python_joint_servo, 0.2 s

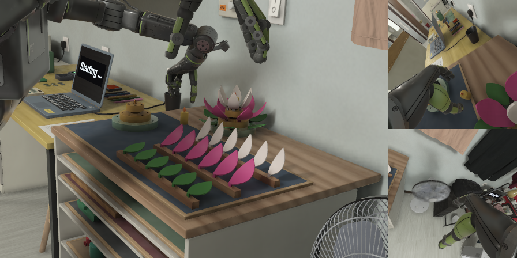R joints 79 79 -42 114 -98 93 -149, 422 -379 386, 0 -1 -100, 100 0 0, 96, tips 15 -12 123, 21 106 124, 4 106 125, -13 107 122, -28 104 102. L joints 72 60 -84 71 60 -106 137, 442 538 101, -1 -1 -100, 60 -80 0, 70, tips 15 -4 124, 24 -90 125, 6 -89 125, -10 -40 66, -21 -39 60. Torso joints 455. Base. Camera 334 -1085 493, 9 95 -29, 100 -8 4
right.servo_j([1.379, 1.378, -0.741, 1.993, -1.707, 1.630, -2.598])
right.gripper.move(0.096)
right.move_thumb(0.015, -0.012, 0.123)
right.move_index(0.021, 0.106, 0.124)
right.move_middle(0.004, 0.106, 0.125)
right.move_ring(-0.013, 0.107, 0.122)
right.move_little(-0.028, 0.104, 0.102)
left.servo_j([1.251, 1.044, -1.458, 1.237, 1.050, -1.855, 2.384])
left.gripper.move(0.070)
left.move_thumb(0.015, -0.004, 0.124)
left.move_index(0.024, -0.090, 0.125)
left.move_middle(0.006, -0.089, 0.125)
left.move_ring(-0.010, -0.040, 0.066)
left.move_little(-0.021, -0.039, 0.060)
torso.move(0.455)
base.move(0.000, 0.000, 0.000)

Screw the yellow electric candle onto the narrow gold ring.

left.servo_j([1.241, 1.032, -1.460, 1.221, 1.042, -1.839, 2.390])
left.gripper.move(0.071)
left.move_thumb(0.015, -0.004, 0.125)
left.move_middle(0.006, -0.090, 0.125)
left.move_little(-0.022, -0.039, 0.059)
